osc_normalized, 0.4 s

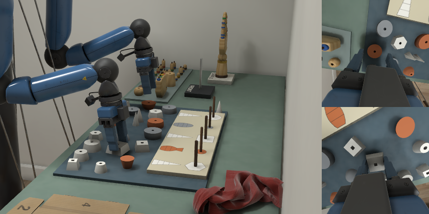R 375 -148 799, 17 -4 -98, -23 -97 0, 47. L 370 272 851, 17 0 -99, 0 -100 0, 68. Base. Camera 789 -1463 1382, -20 93 -32, 98 22 1

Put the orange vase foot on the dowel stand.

[0.186, 0.103, 0.266, -0.001, -0.002, 0.027, 0.12, 0.000, 0.000, 0.000, 0.000, 0.000, 0.000, -0.45, 0.000, 0.000, 0.000]
